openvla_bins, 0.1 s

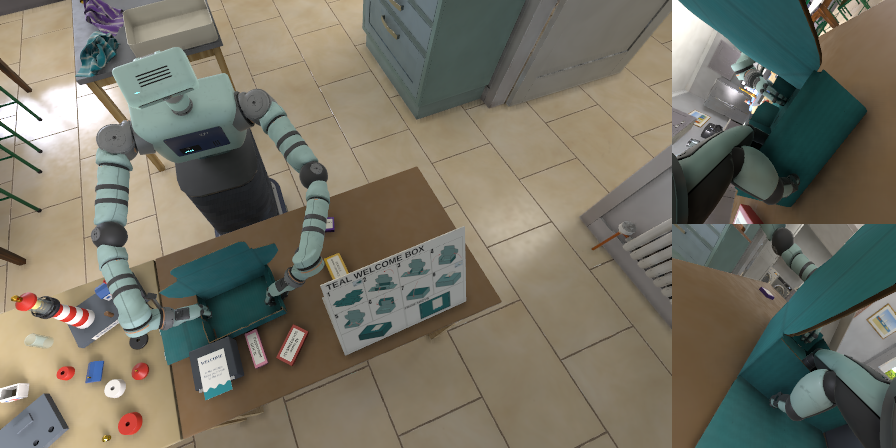R -415 288 1085, 23 37 90, 95 -30 -12, 0, tips 12 34 103, 17 42 104, 3 43 106. L -180 237 1082, -5 63 77, 91 -30 30, 16, tips 13 -29 102, 18 -58 105, 4 -58 105. Base. Camera 1878, -4 -45 -89

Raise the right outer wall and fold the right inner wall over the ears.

128 128 128 128 128 128 0 128 128 128 128 128 128 128 128 128 128 127 127 128 128 128 2 128 125 128 128 130 128 128 131 127 128 128 128
